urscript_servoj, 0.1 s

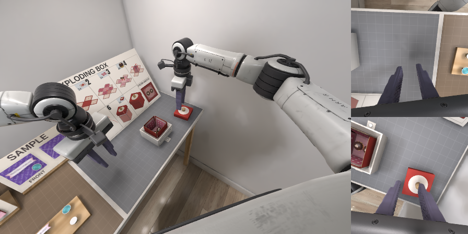R joints 84 22 -83 59 -97 91 -18, 595 -176 93, 0 1 -100, 82 -58 -1, 42. L joints 101 41 -108 117 -87 77 -54, 392 151 99, 0 0 -100, -78 62 0, 33. Torso joints 359. Base. Head -16 48. Camera 146 -22 524, 64 -18 -74, -28 -96 0
servoj([1.4606, 0.3888, -1.4563, 1.0323, -1.6882, 1.5800, -0.3204]) # right
rq_move(172) # right
servoj([1.7664, 0.7093, -1.8772, 2.0375, -1.5149, 1.3444, -0.9413]) # left
rq_move(190) # left
set_torso([0.359])
set_base([0.000, 0.000, 0.0000])
set_head([-0.2787, 0.8390])

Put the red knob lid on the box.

servoj([1.4577, 0.3932, -1.4579, 0.9655, -1.6987, 1.5652, -0.2935]) # right
set_base([0.000, 0.000, 0.0001])
